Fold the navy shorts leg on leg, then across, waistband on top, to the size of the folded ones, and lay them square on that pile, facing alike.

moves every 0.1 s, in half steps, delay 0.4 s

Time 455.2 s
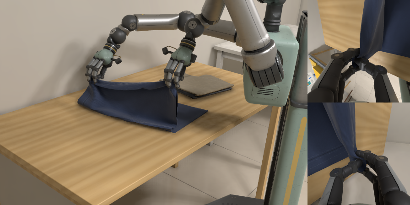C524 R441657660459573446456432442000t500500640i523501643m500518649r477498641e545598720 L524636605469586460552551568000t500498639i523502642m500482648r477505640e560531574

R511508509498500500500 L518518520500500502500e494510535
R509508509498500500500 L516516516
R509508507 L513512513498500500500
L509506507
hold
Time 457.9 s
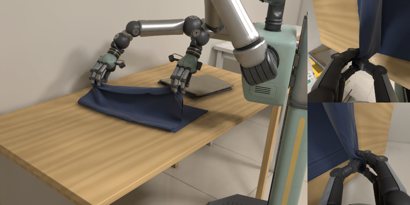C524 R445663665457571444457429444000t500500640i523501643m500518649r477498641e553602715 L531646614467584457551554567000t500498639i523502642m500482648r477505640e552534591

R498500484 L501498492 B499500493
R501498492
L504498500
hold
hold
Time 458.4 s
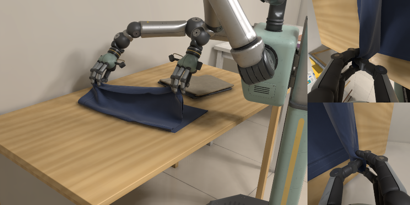C524 R445662666457571444457429444000t500500640i523501643m500518649r477498641e555603706 L531646614467584457551554567000t500498639i523502642m500482648r477505640e549534591

hold
R506500503 L507504505
R509502505 L511512513
R511506509498500502500 L516518516498500502500
R511506511 L518520518
R511506513498500502500 L520522522
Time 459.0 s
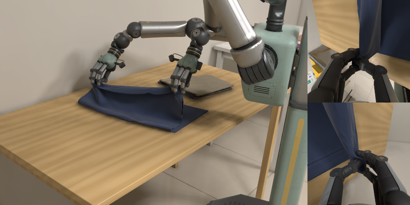C524 R445663665457571444457429444000t500500640i523501643m500518649r477498641e555603705 L532646614467584457551554567000t500498639i523502642m500482648r477505640e549534591

R513506511498500502500 L520524522498500500500
R513508513498500502500 L521526524
R512508515496500502500 L521528526498500502500
R512510515 L523530526
R513510513498500500500 L523528526
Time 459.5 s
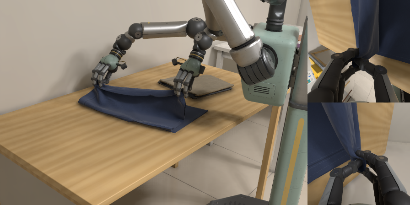C524 R446665668456570443458428445000t500500640i523501643m500518649r477498641e556604711 L536651619466583456551555566000t500498639i523502642m500482648r477505640e548537600

R513508513498500502500 L523528526500500502500
R512510515498500502500 L525530523498500502500
R511510513498500502500 L523528526
R511508513498500502500 L523528524498500500500t500484490
R509508511498500502500 L520526522
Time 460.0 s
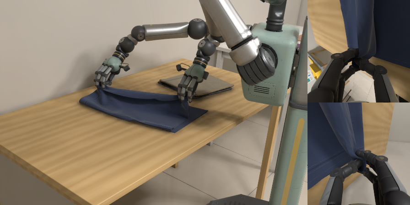C524 R449667671455568442459427446000t500500640i523501643m500518649r477498641e559606719 L540659626465582455550557565000t500498639i523502642m500482648r477505640e547542614

R509508511498500502500 L520526520498500502500
R509506511498500502500 L518524518t500484489m500525490r500501500e500530534
R507506511 L518520518i500506497m500526490e487538528
R507506507498500500500 L516518514e484536520
R505504506 L513516511e490534519
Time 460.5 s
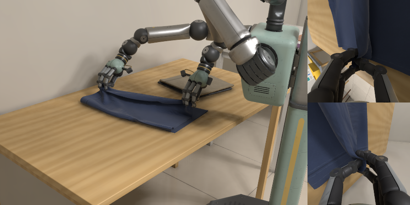C524 R452671675454566440460425448000t500500640i523501643m500518649r477498641e561609725 L546668634464581453549559564000t500498640i523501643m500482649r477505640e549550627

R502500504 L509508505e493520511
R502496500500500502500 L506500501
Lt500483489
R500498500
hold
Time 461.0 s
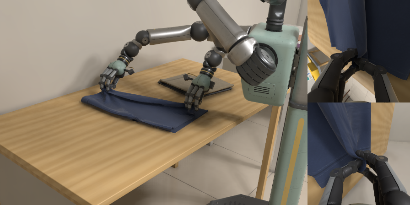C524 R453673678454565439460424449000t500500640i523501643m500518649r477498641e563611729 L550673638464580452548560564000t500498640i523500643m500482649r477506640e548559634

R500498500 L504500498
R502498502 L506500499i500508496r500501499
R503500506 L508502501
R503500508 L510504503e493518507
R505502508 L511506505r500501500e491520507
